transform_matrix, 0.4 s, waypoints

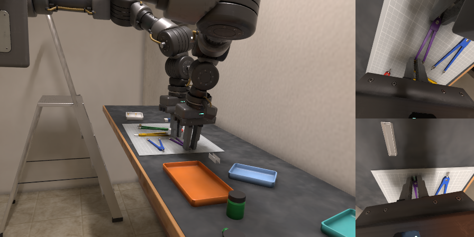R 532 -143 17, 0 18 -98, -100 0 0, 14. L 546 -37 23, 0 0 -100, -100 -10 0, 7. Base. Camera 105 -786 257, 50 84 -21, 87 -50 6
right matrix: 0.004 -1.000 0.002 0.532 -0.983 -0.003 0.183 -0.143 -0.183 -0.003 -0.983 0.017; gripper: 0.014
left matrix: 0.097 -0.995 0.002 0.546 -0.995 -0.097 0.005 -0.037 -0.005 -0.003 -1.000 0.023; gripper: 0.007
base: 0.000 0.000 0.000

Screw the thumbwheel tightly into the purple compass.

right matrix: 0.005 -1.000 0.003 0.532 -0.983 -0.005 0.184 -0.143 -0.184 -0.004 -0.983 0.016; gripper: 0.008
left matrix: 0.317 -0.949 -0.002 0.547 -0.949 -0.317 0.003 -0.038 -0.003 0.001 -1.000 0.022; gripper: 0.022
